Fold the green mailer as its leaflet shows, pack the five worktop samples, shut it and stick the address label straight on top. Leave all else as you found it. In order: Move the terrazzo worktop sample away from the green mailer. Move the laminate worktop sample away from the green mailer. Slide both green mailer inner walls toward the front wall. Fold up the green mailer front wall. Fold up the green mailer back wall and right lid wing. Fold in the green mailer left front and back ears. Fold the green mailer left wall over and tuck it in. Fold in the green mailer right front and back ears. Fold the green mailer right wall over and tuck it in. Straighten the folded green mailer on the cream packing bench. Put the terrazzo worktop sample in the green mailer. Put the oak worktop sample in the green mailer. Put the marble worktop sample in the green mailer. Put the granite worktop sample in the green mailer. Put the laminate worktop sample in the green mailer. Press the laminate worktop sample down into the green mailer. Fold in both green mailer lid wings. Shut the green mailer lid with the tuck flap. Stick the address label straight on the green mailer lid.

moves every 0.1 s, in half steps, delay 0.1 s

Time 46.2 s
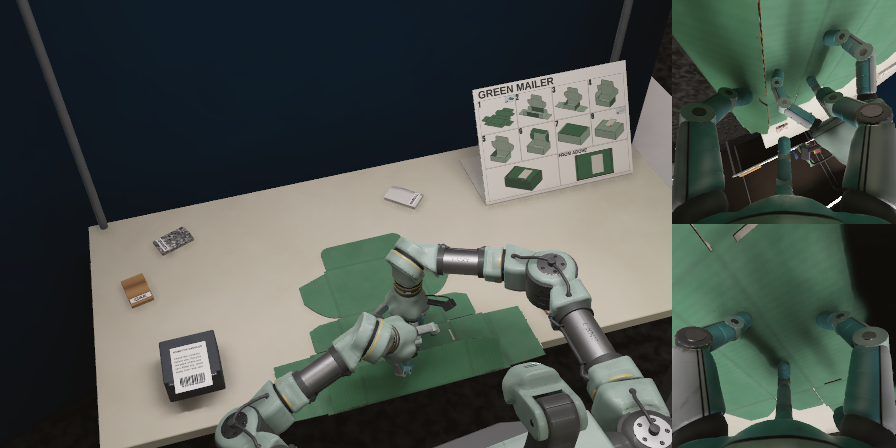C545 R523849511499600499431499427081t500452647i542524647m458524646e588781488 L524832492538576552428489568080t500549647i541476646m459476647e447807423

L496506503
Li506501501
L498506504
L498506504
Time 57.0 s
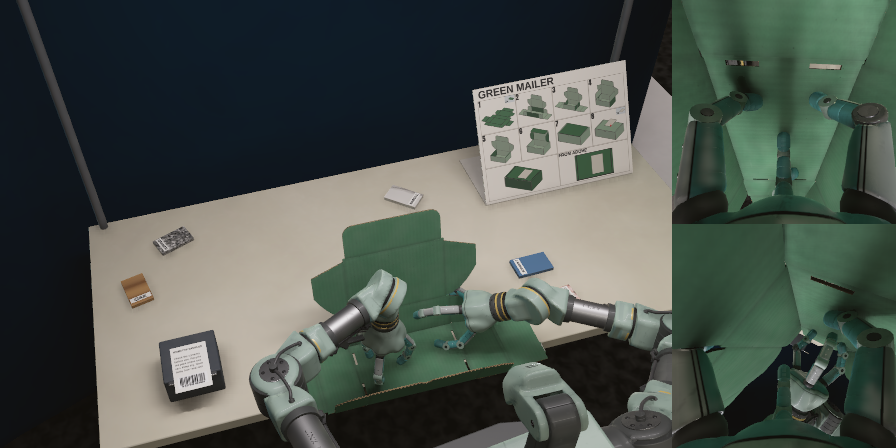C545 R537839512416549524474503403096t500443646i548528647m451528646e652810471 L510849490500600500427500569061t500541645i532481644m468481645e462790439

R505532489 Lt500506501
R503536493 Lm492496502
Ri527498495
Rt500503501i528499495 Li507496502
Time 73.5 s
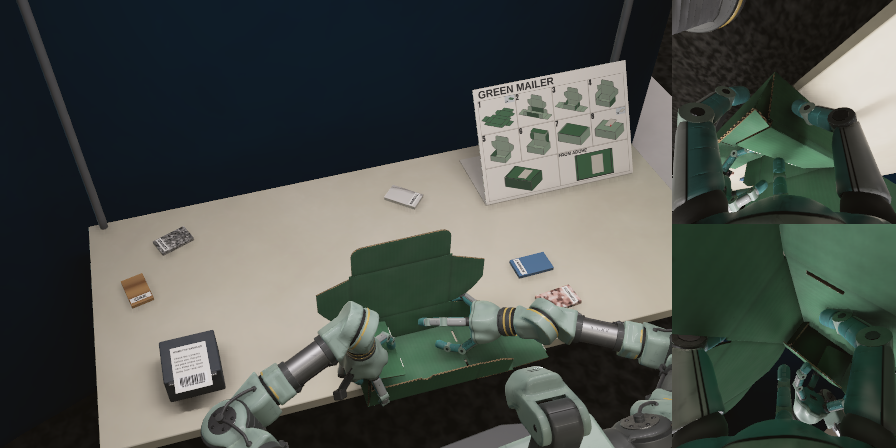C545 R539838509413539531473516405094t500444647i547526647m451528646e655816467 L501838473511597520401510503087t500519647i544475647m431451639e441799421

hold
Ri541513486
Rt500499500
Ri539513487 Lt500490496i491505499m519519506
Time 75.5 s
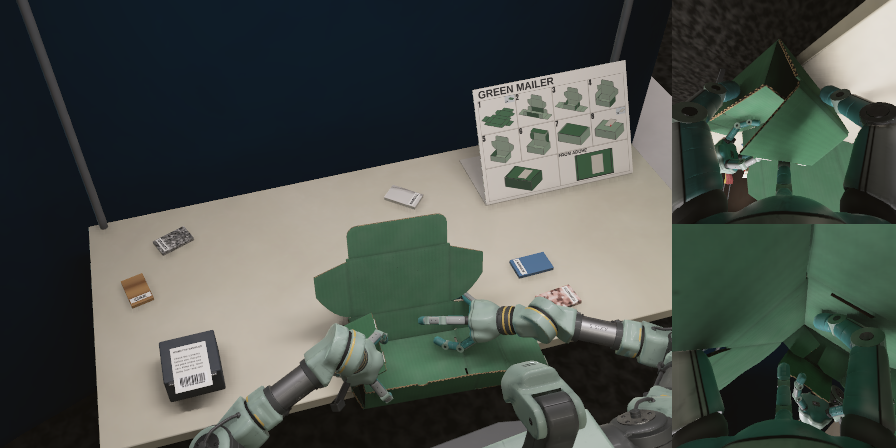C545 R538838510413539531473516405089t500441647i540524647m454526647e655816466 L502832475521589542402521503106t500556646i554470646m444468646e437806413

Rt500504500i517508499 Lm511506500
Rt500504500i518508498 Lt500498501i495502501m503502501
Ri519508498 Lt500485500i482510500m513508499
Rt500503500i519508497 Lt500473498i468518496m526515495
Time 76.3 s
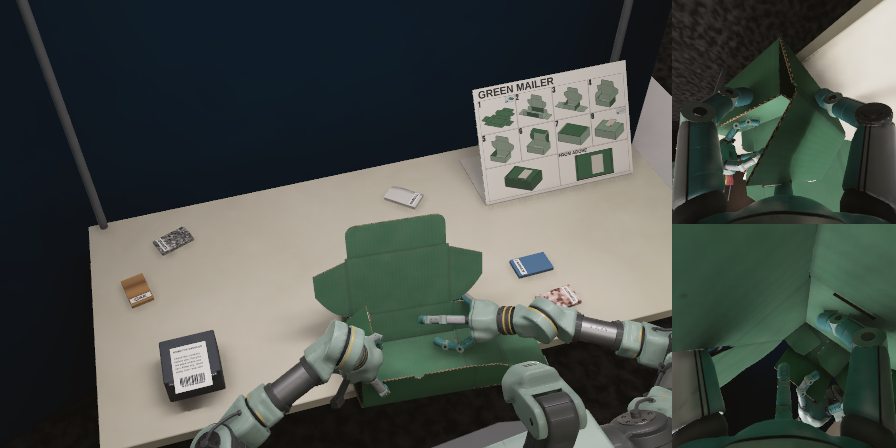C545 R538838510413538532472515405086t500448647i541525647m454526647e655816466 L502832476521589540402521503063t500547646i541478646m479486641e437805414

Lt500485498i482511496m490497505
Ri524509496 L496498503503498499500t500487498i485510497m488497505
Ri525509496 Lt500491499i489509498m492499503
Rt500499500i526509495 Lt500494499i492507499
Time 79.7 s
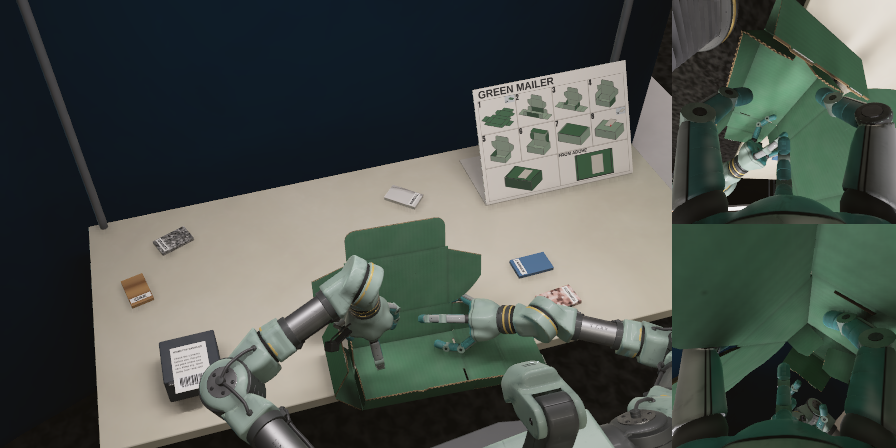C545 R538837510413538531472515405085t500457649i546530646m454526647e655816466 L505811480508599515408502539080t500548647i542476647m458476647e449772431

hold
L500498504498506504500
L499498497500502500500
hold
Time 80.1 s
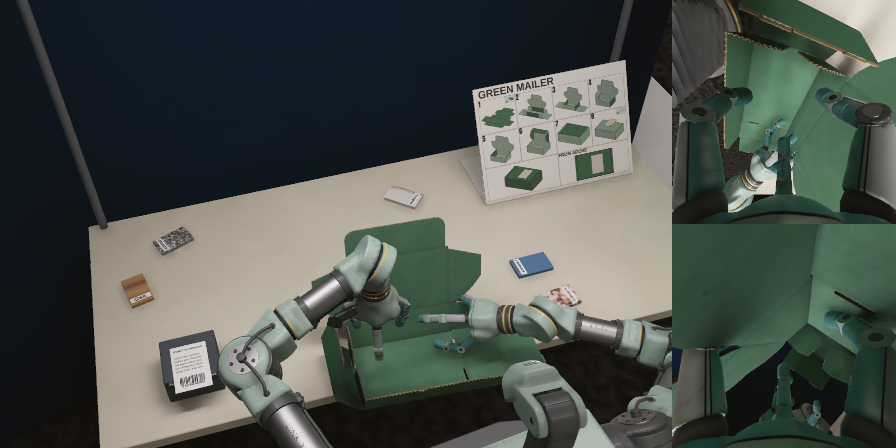C545 R538837510413538531472515405085t500457649i546530646m454526647e655816466 L507812483504599509414499550080t500548647i542476647m458476647e452770433

L499498497
hold
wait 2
L498498495
hold
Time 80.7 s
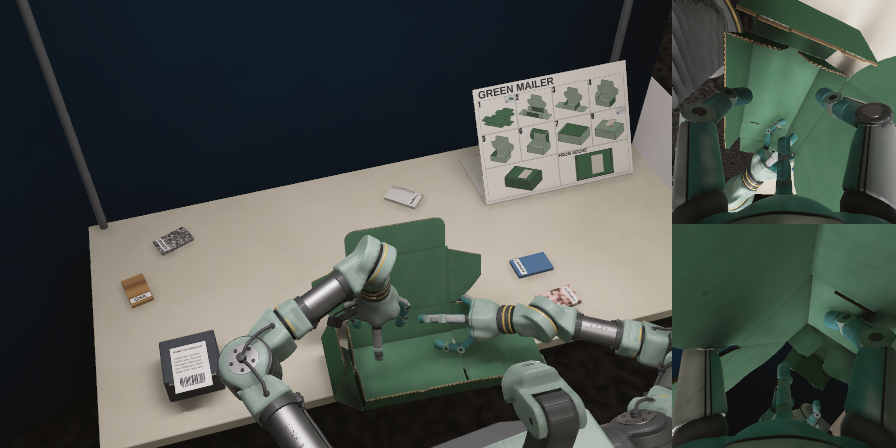C545 R538837510413538531472515405085t500457649i546531646m454526647e655816466 L507812483505599510414499551080t500548647i542476647m458476647e452770433

hold
hold
L510504520490520506500t500496500i496502500m503502500
L521516541483540512500t500488500i490506500m510506500
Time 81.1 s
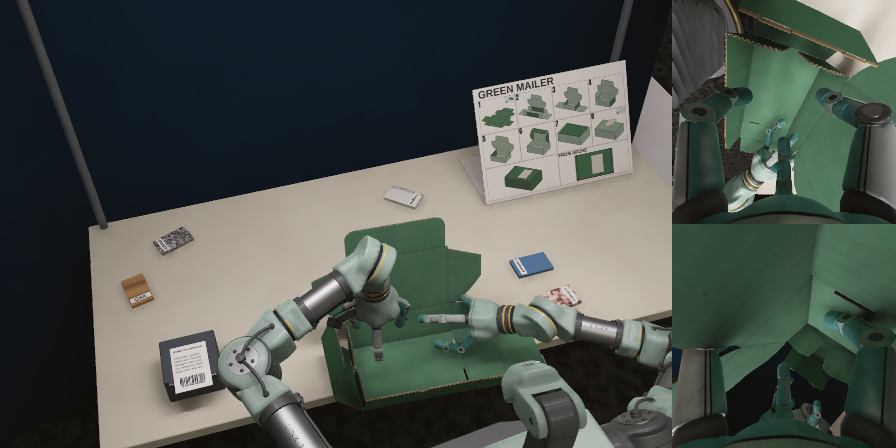C545 R538837510413538531472515405085t500457649i546531646m454526647e655816466 L507812484504600507417499556077t500546647i540477647m459476647e453769434

L527536550479550512500t500492500i493504500m507504500
L523560544481546511500t500492499i490506498m510506498
L514586527488530507500t500497500i498501500m503502500
Rt500502500 L505608509t500492498i491505498m510505497
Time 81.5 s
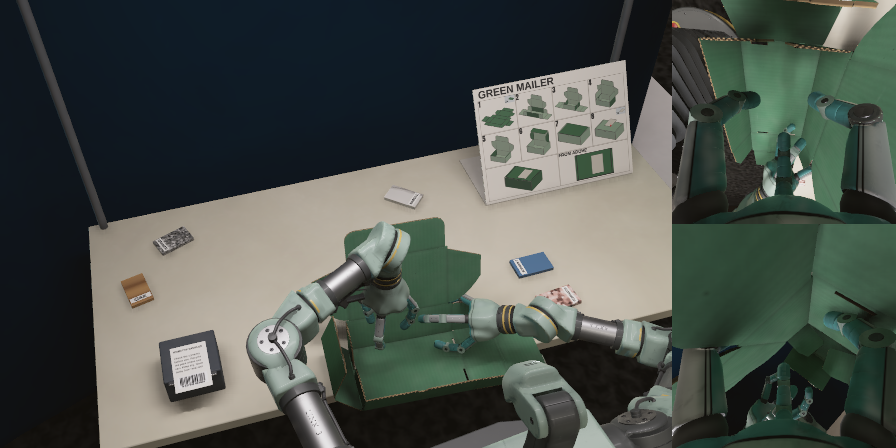C545 R538837510413538531472515405085t500457649i546531646m454526647e655816466 L511821491498600496432502573057t500537646i531482646m468482646e465769441

Rt500507500 L497620496t500483495i481511494m519511493
Rt500510500 L495622491t500501500i500500501m499500500
Rt500510500 L495610491t500506502e497586496
Rt500508500 L496594494m489494504
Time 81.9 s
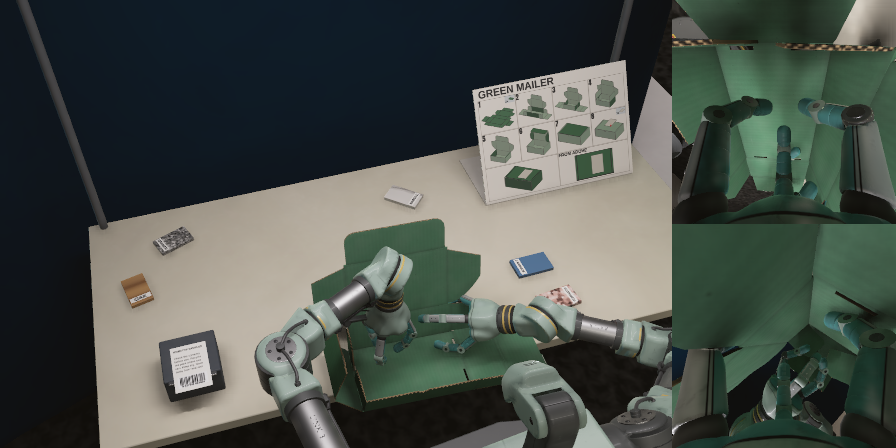C545 R538837510413538532472515405080t500466649i547533646m454526647e655816466 L510844490497600495433502574050t500535646i528484646m471484646e465782441

Rt500506500 L498570495
L498548495
L498528495m499499501
L498528495
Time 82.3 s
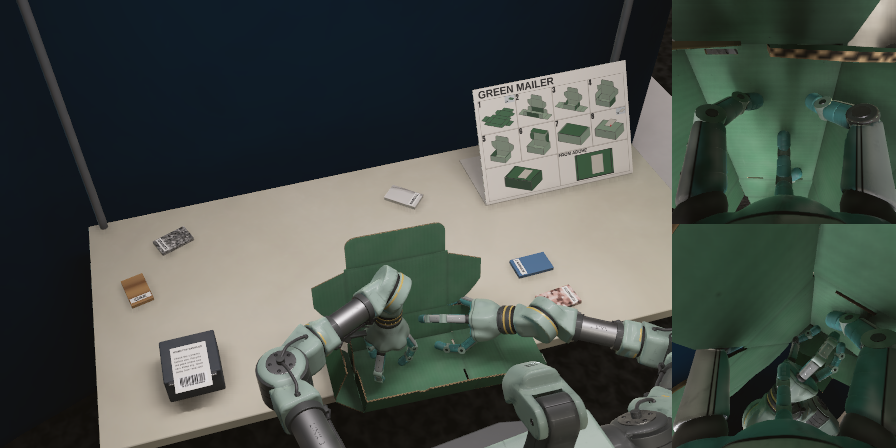C545 R539837510413537532472515405078t500469649i548532646m454526647e655816466 L511849490498600498433500574055t500536646i531483647m470483645e464788440

Li501499500m498499502
hold
Lm497499503
hold
L498522495496500500500
L499510497496496500500t500502501m496499503
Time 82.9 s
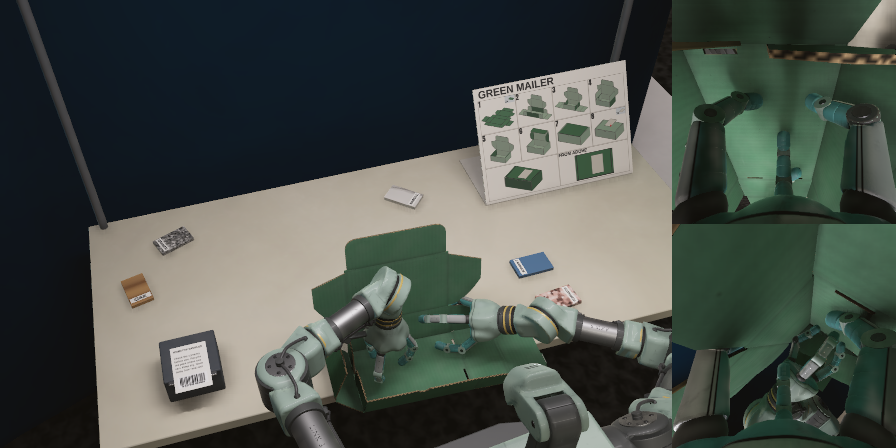C545 R539837510413538532472515405078t500469649i548532646m454526647e655816466 L511849490498600498433500574055t500535646i531482646m470482645e464789440

L501506503499484502500i501499500m496499503
L505504509503466504500m495499503
L507504514506452505500t500502502m493499504
L507502519511442505500t500502501
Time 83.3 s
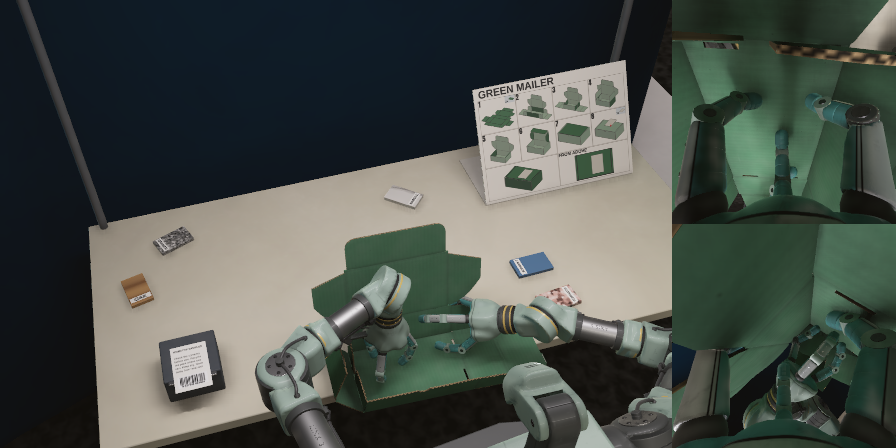C545 R539837510413538531472514405078t500469649i548533646m454526647e655816466 L511849491498600499425500566055t500536647i532481647m474480646e465789441

L508502520511440505500t500499500i499500500m489500504
L507502519512442503500t500499499m488500503
L505508518510454502500m487500502
L500516518506470501500m487501501
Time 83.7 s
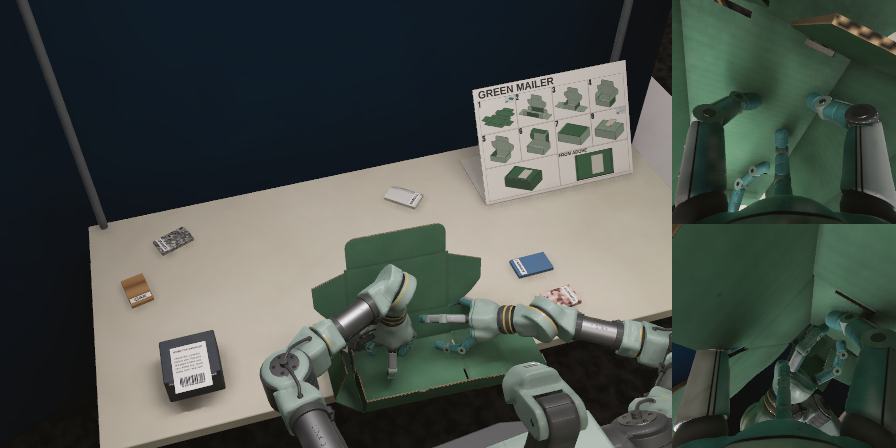C545 R539837510413538531472514405078t500469649i548533646m454526647e655816466 L513848495496600504407495537055t500536647i532481646m472481647e467791441

R498506499 L497522516504484502500i499500500m488501501
R496504505 L494522517i496499501
R492502512504496495500 L491522520501494503500i494499501m493500501
R490500522504494495500 L488522525i492499502
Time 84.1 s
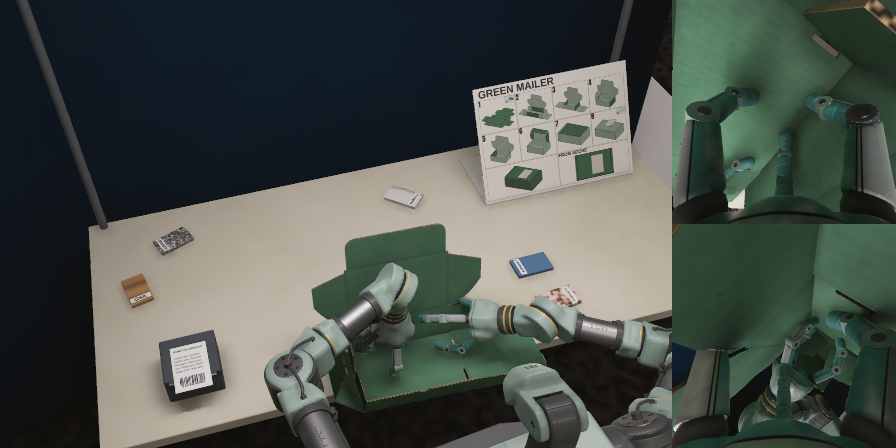C545 R538837511413538531472514405079t500470649i549533646m454526647e655816467 L513848497496600504404495528062t500536647i539482646m466482647e469792442

R488498525 L486522529503494504500i489500502m494499501
R487500527505494494500 L486522529i487500501
R487500527507494494500 L486522529505494504500i487501501
R488502525507494494500e483476521 L486524529507494503500i486501501m493500500
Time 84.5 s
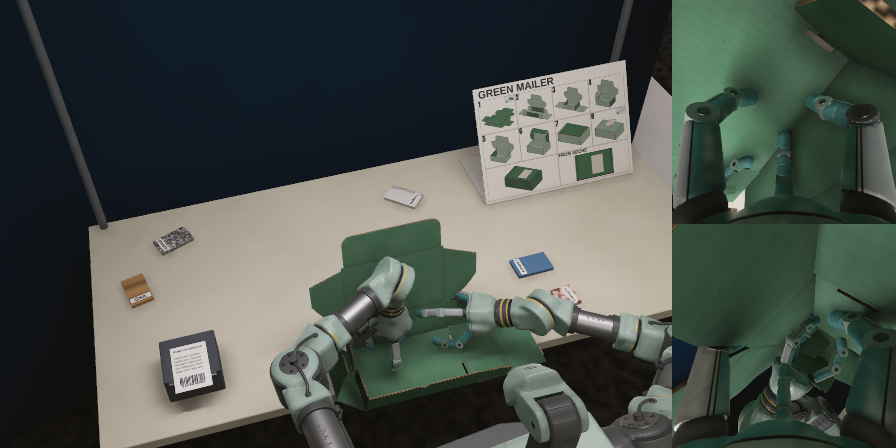C545 R537837515412538529475514404080t500470649i550534645m454526647e652813470 L511848501496600503404496526060t500536647i536480646m468481647e471791443

R489502523 L487524527t500497499i494501500m501503499
R489502519507496494500 L487524523506494505500t500493498i492504499m508505497
R491502514 L489524519t500492498i490505499m510507497
hold
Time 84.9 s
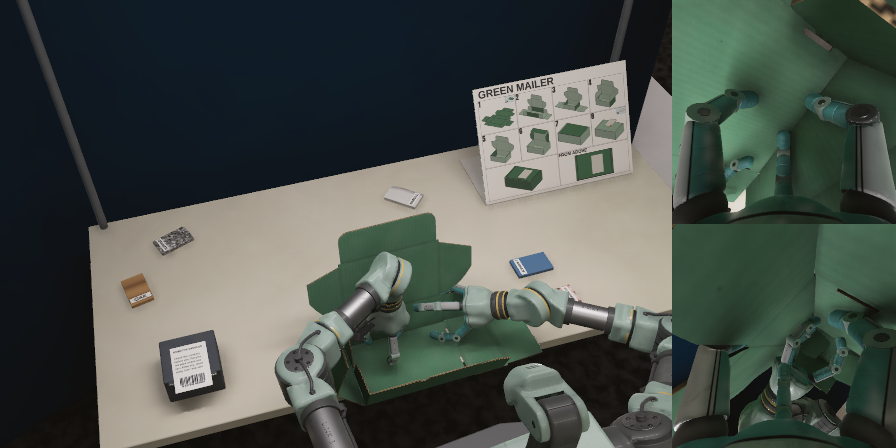C545 R535837519411538527477514404080t500470649i550534645m454526647e650810472 L510849504496600503403495523051t500531645i535481644m475485645e473791444

Ri522505495 Lt500499500i492504501m502502499
L493520506505500503500t500502501i494503502m498498501
Lt500504501i495502502m495497501
Lt500504501i496501502m495497501
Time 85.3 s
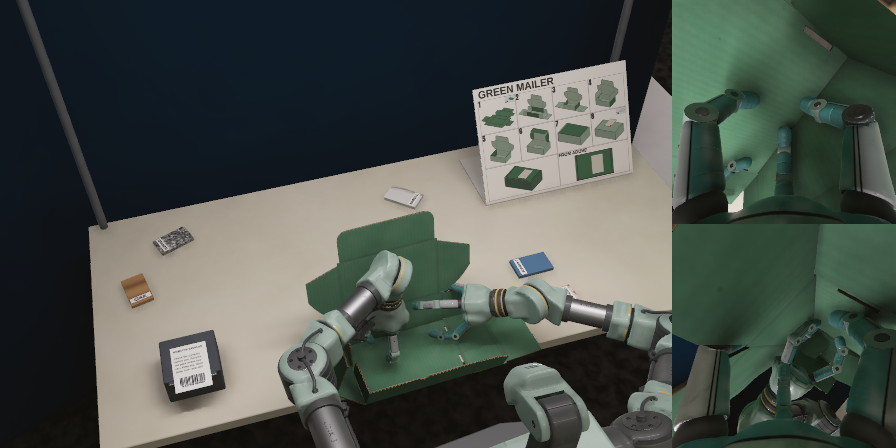C545 R535837519411538527477514404080t500470649i550534645m454526647e650810472 L510849505496600503403495523048t500530645i535481644m477486645e474790444

L491518505i497501502m495498501
L489510495505502503500t500503500i497500502m495498501
L486502482504506502500
L486502465497514501500t500503500
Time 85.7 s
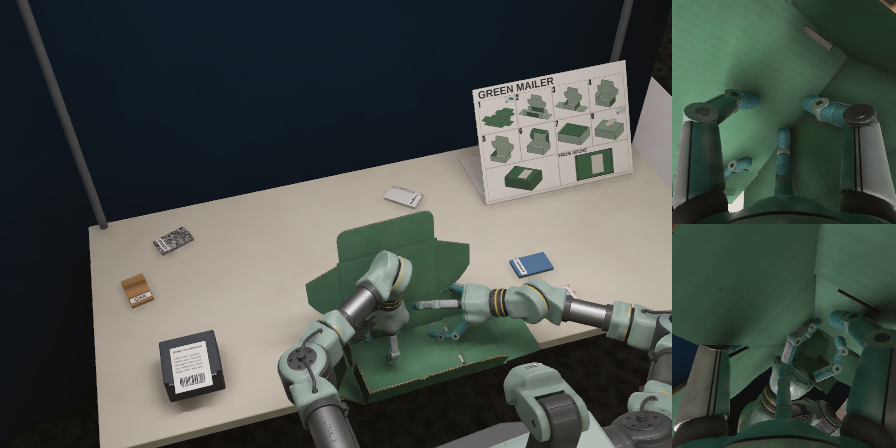C545 R535837519411538527477513404080t500470649i550534645m454526647e650810472 L510849504495600504403495523052t500533646i533480644m474484645e472790444

L489504448492524498500
L492504437487530498500t500502501i502502503m498498501
L498508435486532498500i502501502
L497518450487524498500i502501502m500496502
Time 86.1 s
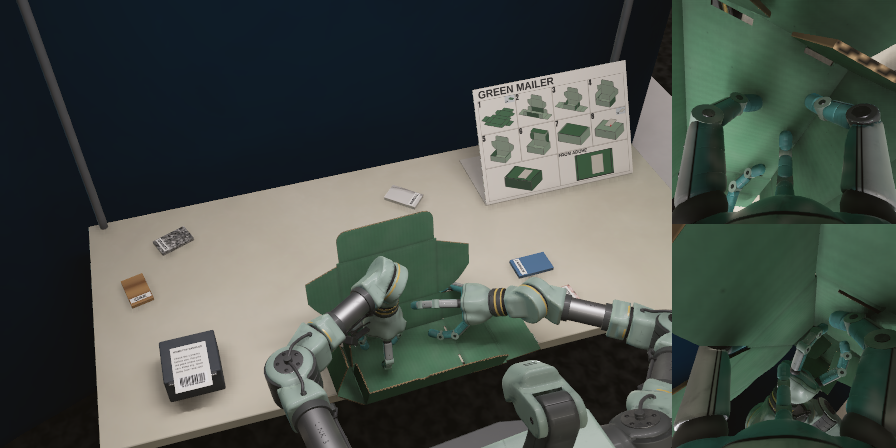C545 R535837519412538527477514404080t500470649i550535645m454526647e650810472 L508849496497600500408497538056t500536646i530482646m467485646e466790441

L498528468
L499530479i502500501
L499530484493502501500i503499501m504494502
Lm506493503
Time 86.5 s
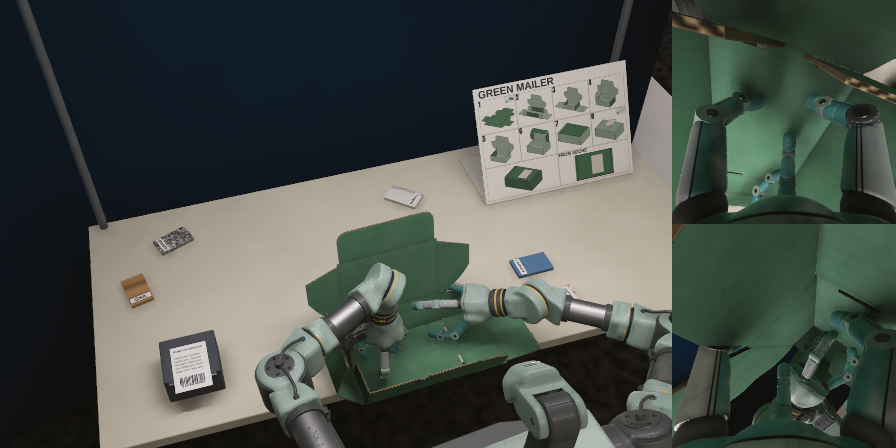C545 R535837519411538527477514404080t500470649i550535645m454526647e650810472 L509849493499600499410499543057t500537647i529483646m463488645e464790440

L498530486492502503500i505498502m507492503
Lm507491503
Li505497502m508490503
R500500496501498494500i511502498 Li506497502m509489503
R501496489489498490500i500500499 Lm510488503
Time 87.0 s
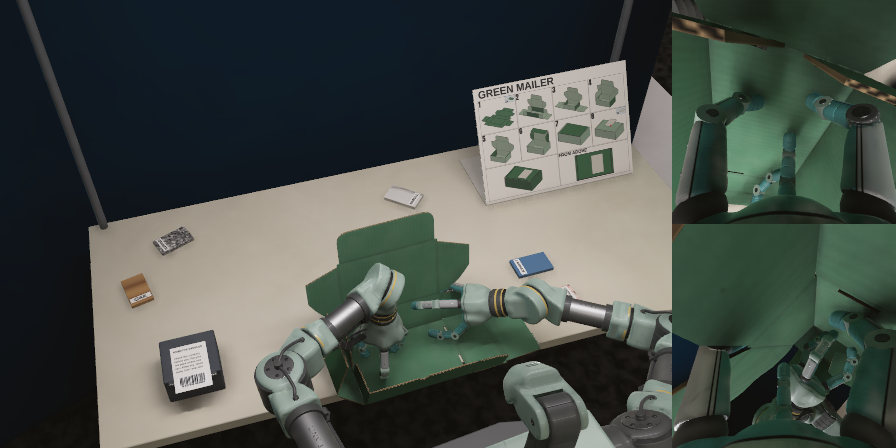C545 R535837519412538527477514404079t500470649i550535645m454526647e650810472 L508849493499600499410500543056t500536647i530483646m464488646e464790440

R502490481479498488500t500498500i502501500m499501500 Lm510488503
R501486479475498488500t500497500i503502500m497502500 Li506497501m509488502
R500482476473498487500t500496500i504503500m496502500 Li504497501m508487502
R500480478471498486500t500490499i506503501m493504500 Li503496501m506488502
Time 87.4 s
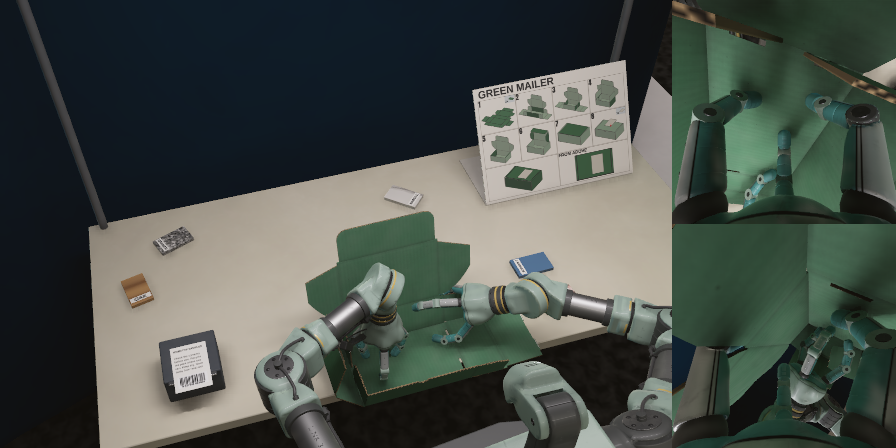C545 R536837516414547520478500402086t500466649i553536645m452527647e650807474 L509849493499600498410500544055t500536646i533482647m471483646e464790440

R499480479477500489500t500474496i512504501m487508500 Lm504488502
R498484481t500470495i509500502m490506500 Li501497501
R501490485t500474494i503497501m496503499 Lm502489503
R502494487504498497500i497495501m502499500 Li500497501
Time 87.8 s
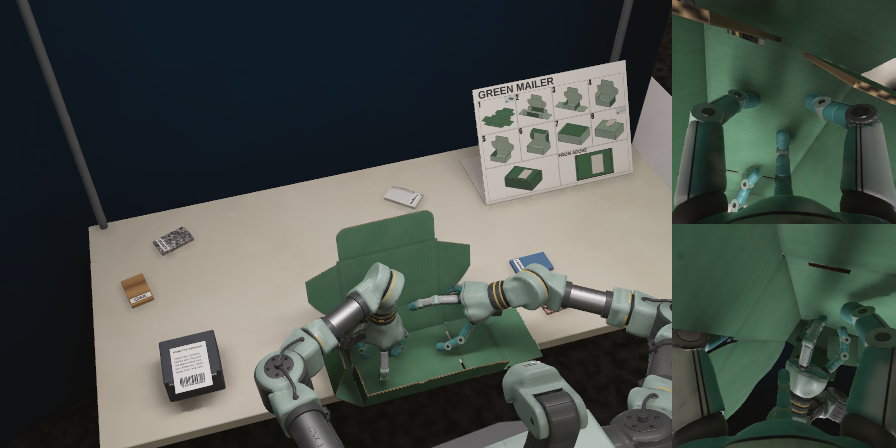C545 R536835512416552514478490403121t500437645i563538646m441534647e650804475 L508849493499600498410500544056t500535646i534482647m472482646e464790440

R502502492509500500500i494495500m505497499 Lm501489503
R499512493517500501500t500501500i494496500m506497500 Lt500502500i499498501m500489503
R498520495522502504500t500504502i494496500m506496500
R498524495524502505500t500508502i494496500m505497500 Li498498501m499489503
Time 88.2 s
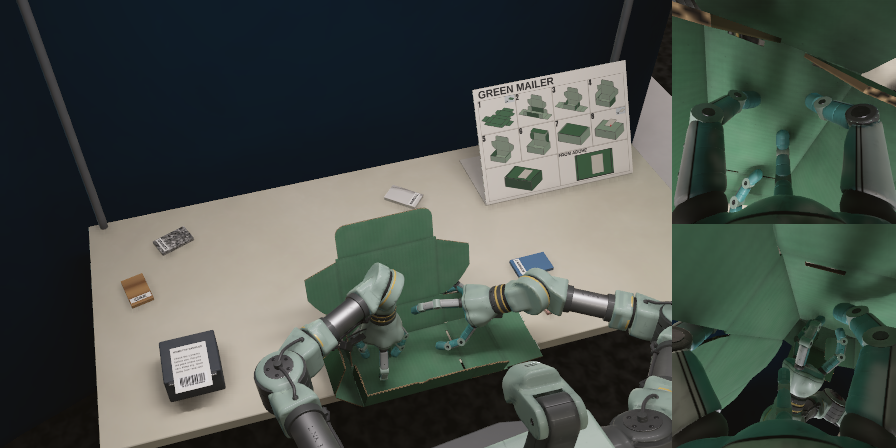C545 R536836512415549518478497403113t500432643i556533646m448530647e651806473 L508849493499600499410500544057t500537646i534482647m471482646e464790440

R498522495520500505500t500509502i494496500 Lm499489503
R499516493512500503500t500511502i494497500 Lt500499500i498498501m498489503
Rt500504503i495497500m505497500 Lt500499500
Rt500514502i482489499m520489498 Li497498500m497489503
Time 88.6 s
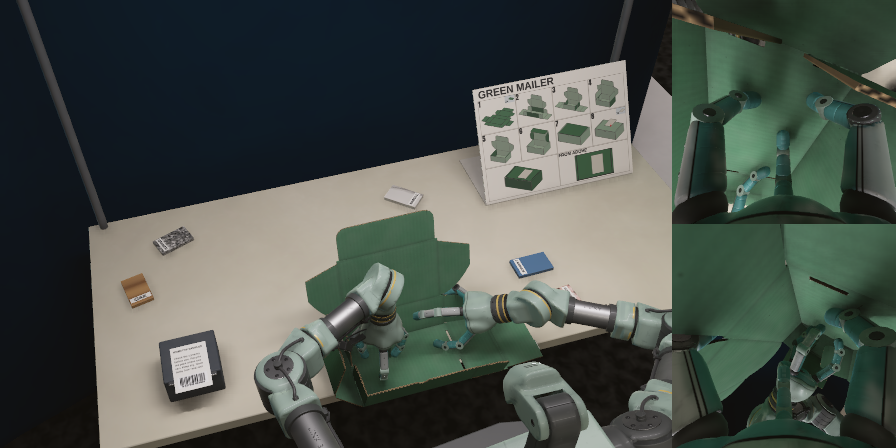C545 R536838511414545523478507403099t500439645i548529646m451528646e652809472 L508849493499600498410500544057t500537646i533482647m471482646e464790440

Rt500524500i470482495m533481493
Rt500523499i474484495m527484494
Rt500496500i514508501m484509502 Lm496489503
Rt500485500 Lm496489504
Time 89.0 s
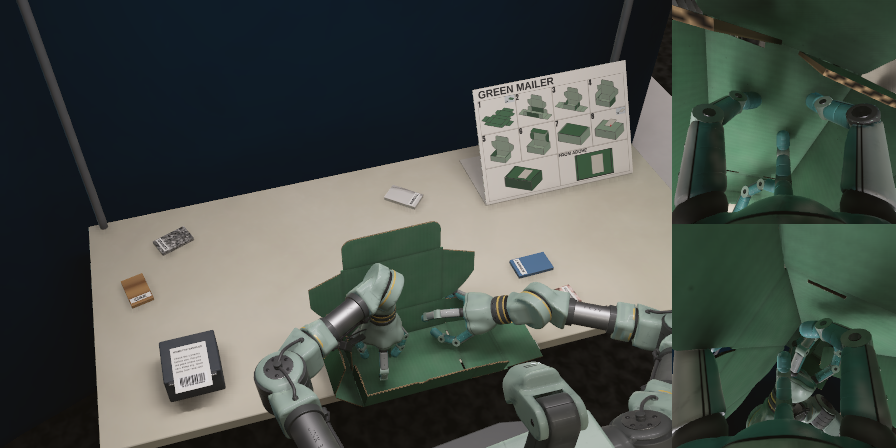C545 R536839511414545523477507403065t500452646i532519646m469518646e652809472 L508849493499600498410500544057t500536646i533481647m470482646e464790440

Rt500483501 Li496498500
Rt500490500i510506500 Lm495489504
hold
Ri504502500
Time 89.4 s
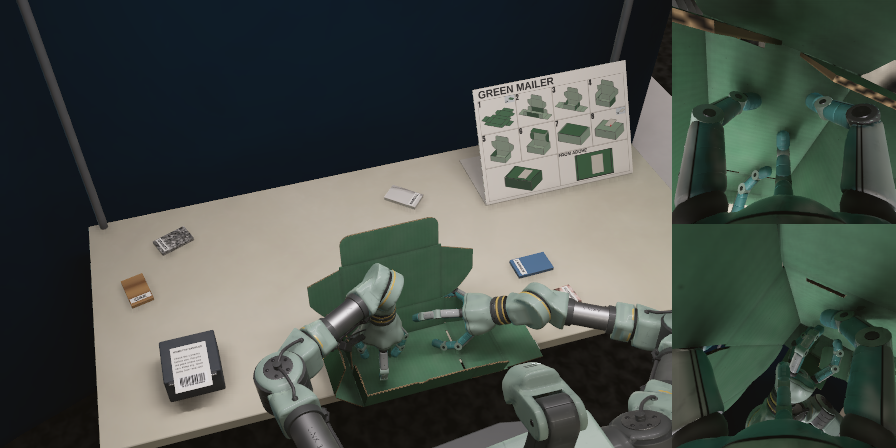C545 R536839511414545523478506403098t500438646i546527647m451528647e652809472 L508849493499600499410500544056t500536646i532481646m470481646e464790440

Rt500501500 Li497499500m494489504
R501502498502502501500t500503500i505503499 Li497500501
R502502496508502502500t500504500
R503502495512502503500t500504500i506503499 Lm493489505
R501500494515502505500t500504500 Lt500500501
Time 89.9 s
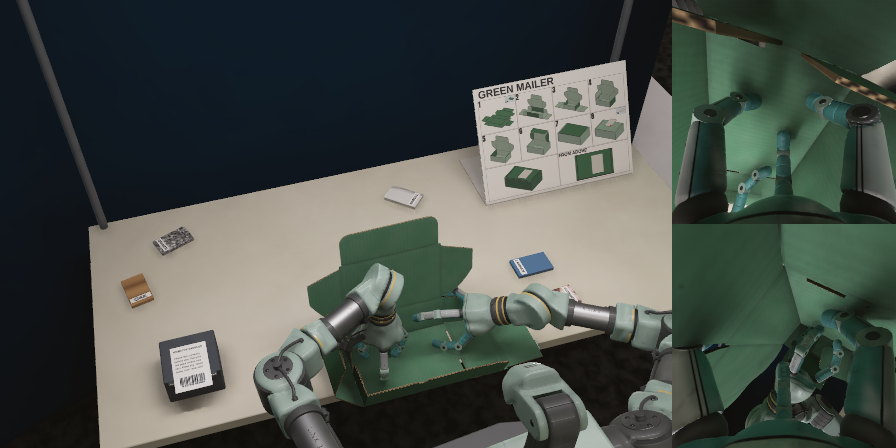C545 R536839511414544524477509403097t500440646i546528646m451528647e652810471 L508849493500600498410500544056t500536646i531481647m470482646e464790440

R502500492517502506500t500504501i507502500
R502500492517502506500i508502500 Lt500500501m492489504
R501500494515502505500t500503501 L501518489t500500499i498500500
Rt500503500 L501494489t500500499e509498504
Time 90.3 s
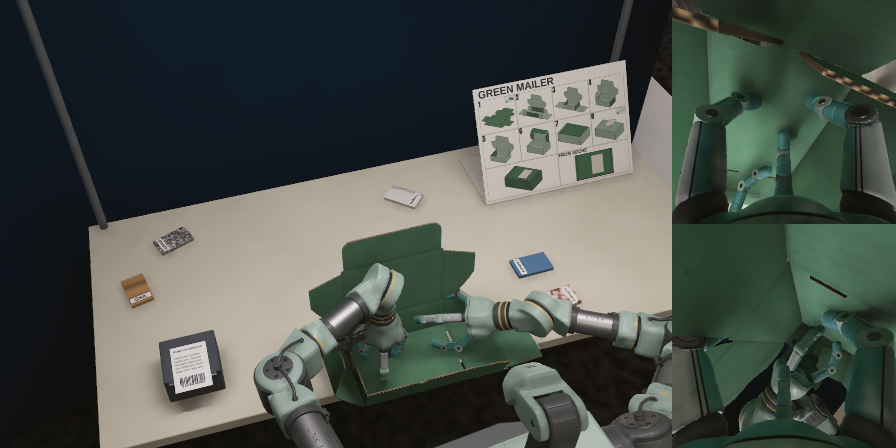C545 R537838510413539528476516404096t500443647i546529647m451528647e654813469 L508849493500600499410500544055t500536647i531482647m470482647e464790440

R498502499508500502500i510502499e501504498 L502458490494504504500
Ri511501499 L504416491i501500499m492488503
Ri512500499 L503380493i502500499m498498499
L499364488502502501500m504507497
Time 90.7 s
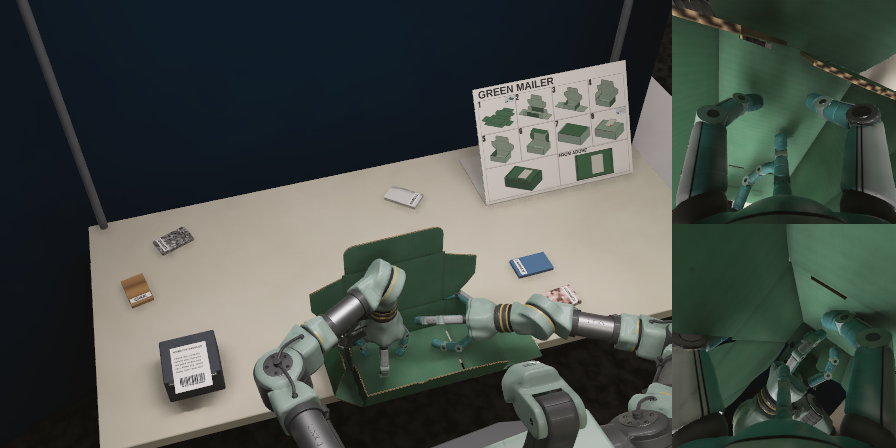C545 R537837510412538529476518405094t500445647i545530647m451528647e654812469 L509841492498600496411500545063t500536646i530482647m462472650e464783441

Ri513499499 L489368477507496494500m506509497
Rt500500499 L472376460516486485500m505507497
Ri513499498 L452394442525478474500m503504499
Rt500499499i514499498 L436412430532472466500
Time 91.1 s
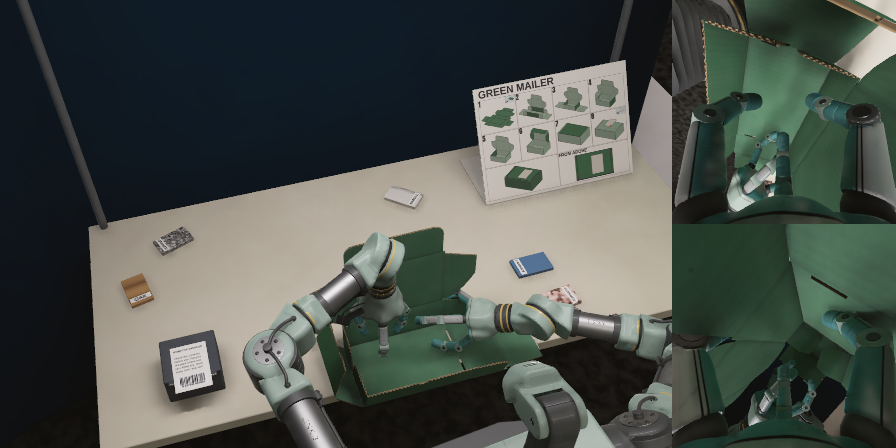C545 R537837510412538529476518405095t500445647i546530647m451528647e654812469 L506819488503600502409501541057t500536646i531482646m468480647e454773435

Ri514499498 L436438434531476468500
Ri514499498 L457464455518484480500
Ri514499498
Ri514500498
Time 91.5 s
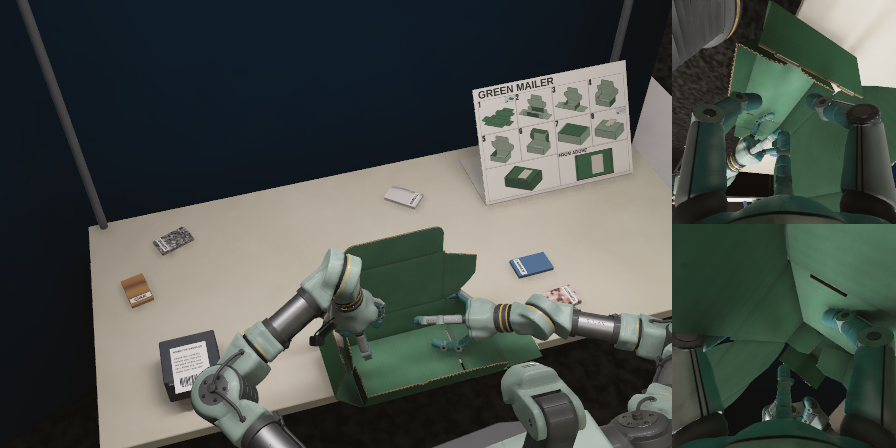C545 R536837510412538529476518405096t500443646i547528647m451528647e654812469 L497809479517597519405511530056t500536646i531482646m469482647e440777423

Rt500501501
Ri515500498
hold
hold
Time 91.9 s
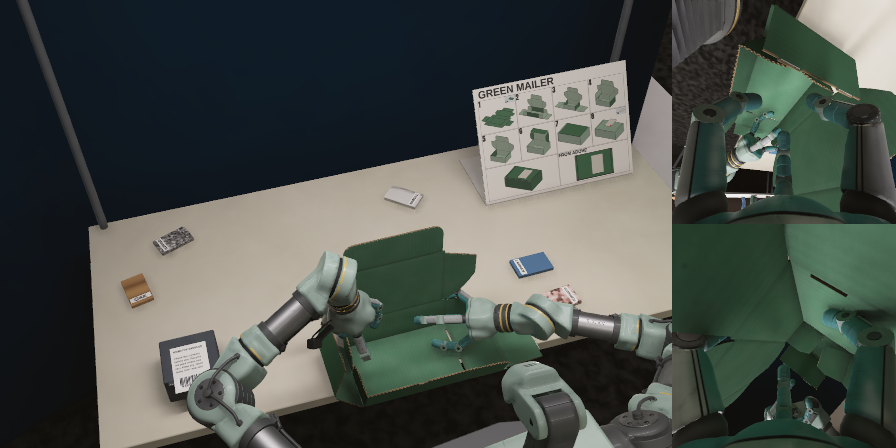C545 R537837510412538529476518405097t500443647i548528647m451528647e654812469 L498809479517597519405511530056t500536646i531482646m469482647e440777423

L467500471513492482500t500508500i507496500m493496500
Ri516499498 L434504444525486465500t500512500i511494500m489494500
L404510421533482454500e401618340
Rt500501500 L401516415535482450500e417622319
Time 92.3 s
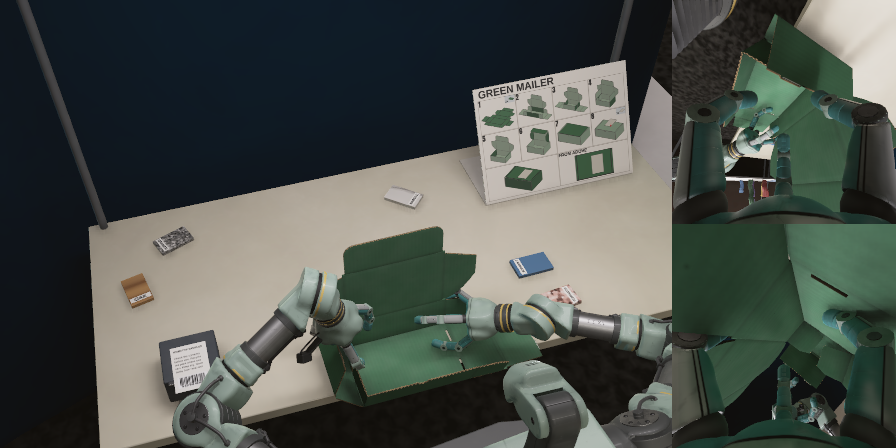C545 R537837510412538529476517404096t500443647i548528647m451528647e654812469 L490809472531590531406523526076t500546646i540477646m461477647e429788408

L419538424531484453500e443624316
L443562438528486456500e466608320
L470584455524488463500
L492594470518490471500
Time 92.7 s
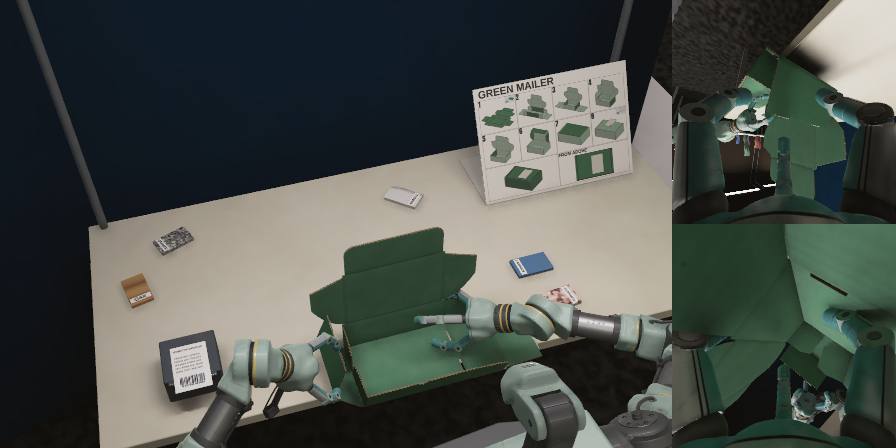C545 R536837510412537529476518405097t500443647i548528647m451528647e654812468 L479818462549572549413543524081t500548646i542476646m458476647e421808378

Rt500502500i516500498 L503590479513494477500
L507576486510496483500
Ri517500497 L504548491
L503522495503498495500
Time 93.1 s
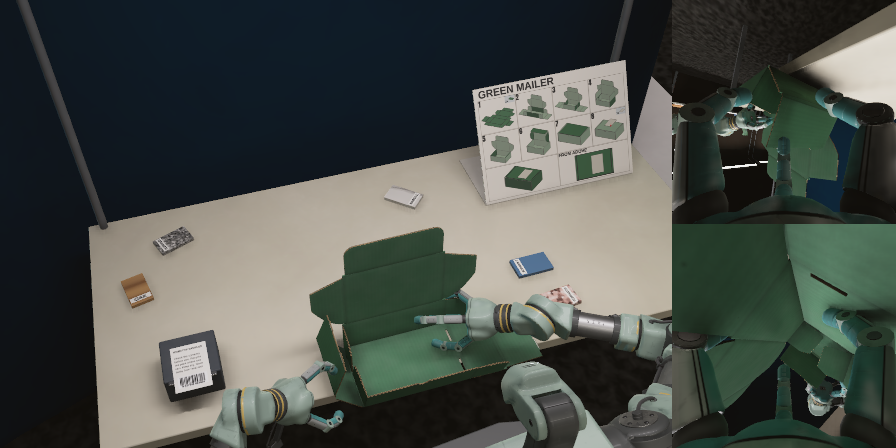C545 R536837510412538529476518405096t500444647i548528647m451528647e654812468 L479831459555563555418551525081t500548646i542476646m458476647e424818364

hold
hold
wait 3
L504498502
hold
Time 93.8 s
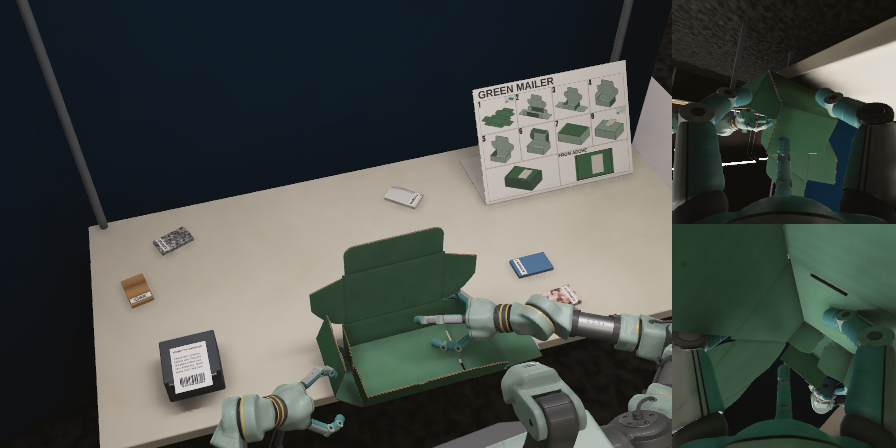C545 R536837510412538529476517405096t500444647i548528647m451528647e654812468 L479832459555562555418552524081t500548646i542476646m458476647e424818364

hold
Ri518500497
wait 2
L527500508
L551500518
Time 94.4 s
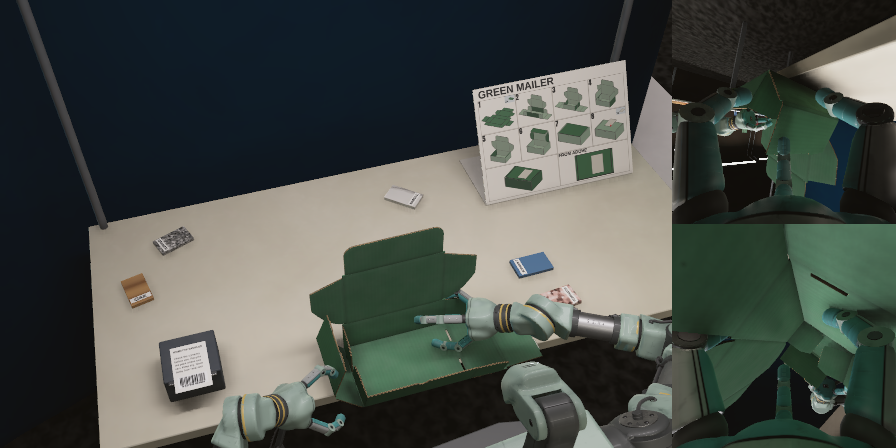C545 R536837510412537529476517405096t500444647i548528647m451528647e654812468 L480832459555562555418552524081t500548646i542476646m458476647e424819365

L574502526
L577502530
L572502534502498501500
L560500537501494503500
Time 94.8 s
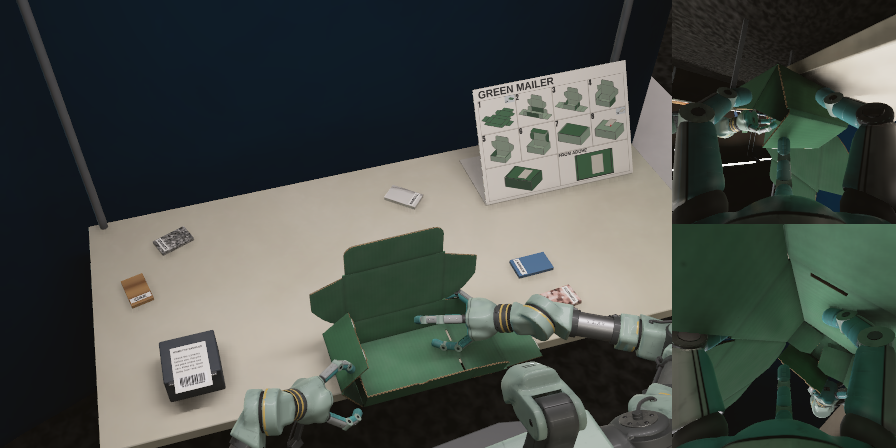C545 R536837510412537529476517405096t500444647i548528647m451528647e654812468 L491833463555562555418552524081t500548646i542476646m458476647e428824376

L539502543502490505500
Ri518501497 L521502545501488507500
L514502540499488511500
L519502531498488514500
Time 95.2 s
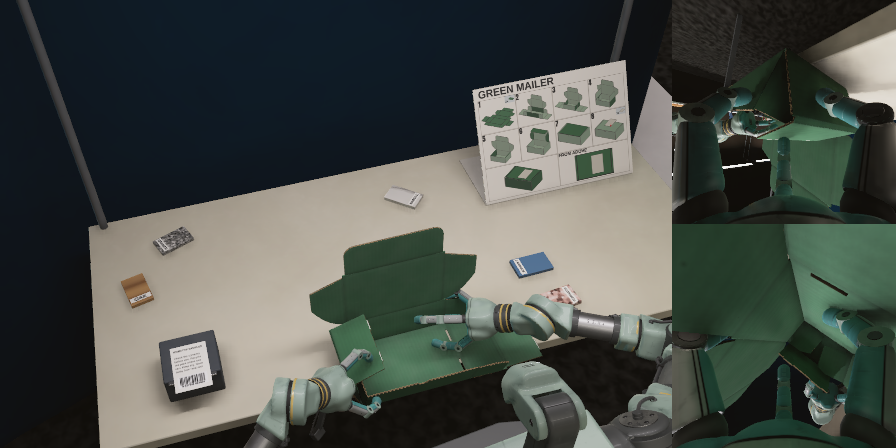C545 R536837510412537529476517405096t500444647i548528647m451528647e654812468 L498834472550564559415548519081t500548646i543475646m458476647e432826385

L527500522494488517500
Ri519501497 L531500515494488517500i498501501
L523498508
L512498503499496506500
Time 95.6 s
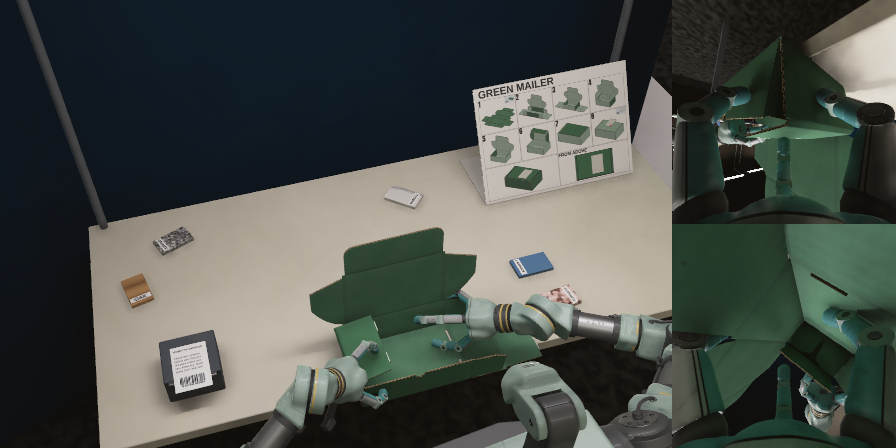C545 R536837510412537529476517405096t500444647i548528647m451528647e654812468 L501834475540569560410541513082t500549646i544476647m458476647e435824395

hold
Lt500499501i497500500
hold
hold
L503500495505492503500t500500499i499499500m504503500
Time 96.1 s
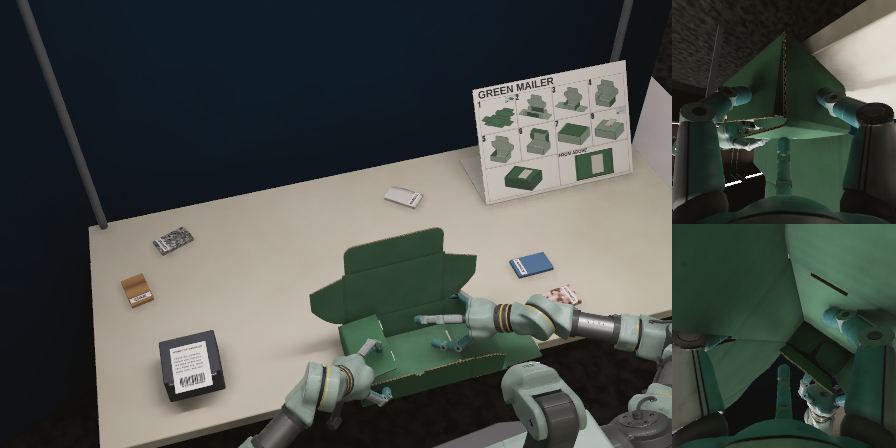C545 R536837510412537529476517405096t500444647i548528647m451528647e654812468 L502834475538570560409540512082t500549647i543476647m458475647e435824396

L503500488511486505500i500499500
L503500484514482507500i499500500m501500500e500508491
L502498486514482507500t500493500i492505499m506503499e475462497
L502500490505488509500m506503499e462424515
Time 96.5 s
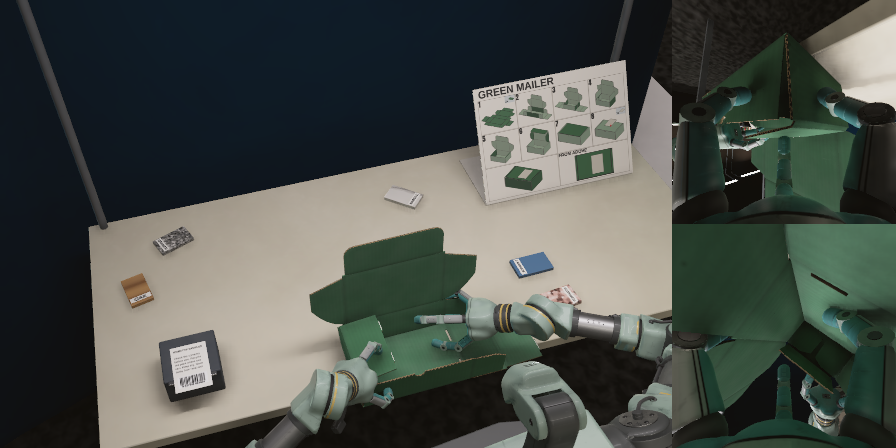C545 R536837510412537529476517405096t500444647i548528647m451528647e654813468 L502834474531568567407536507081t500550646i543475647m459477647e434824395

L502500496490496511500t500493500i492505499m507504499e471410537
L501502503477502516500t500493499i492504499m506504499
Rt500501500 L499502506470504517500t500493499i492504499m506503499
Ri519502497 L501502507469506519500t500493499i493505499m506503499
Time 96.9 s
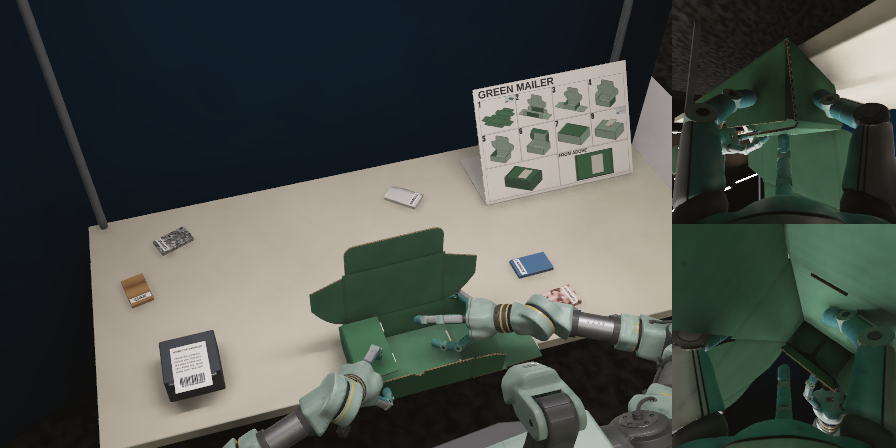C545 R536837510412537529476517405096t500444647i549528647m451528647e654813468 L503835473524573564405530502067t500543646i536478646m466480646e431810402

L503502508467506518500t500493499i494505499m505503499
L504504506467508518500i495505499m505504499
Rt500500499 L502508505466508515500t500494499i495505499
L500512504465508514500i495505499
